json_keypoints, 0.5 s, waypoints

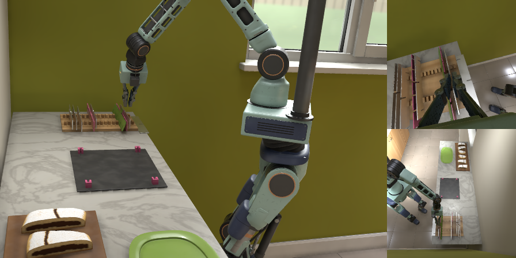R 572 -63 93, 26 -44 -86, -87 -49 0, 7. Camera -32 1671 567, 18 -94 -30, -97 -21 8
{"arm": {"points": [541.3, -10.5, 196.7, 583.6, -56.8, 93.5, 560.2, -70.1, 93.4]}}

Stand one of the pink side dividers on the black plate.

{"arm": {"points": [556.9, -1.0, 182.0, 600.4, -46.7, 78.9, 575.6, -60.8, 78.6]}}
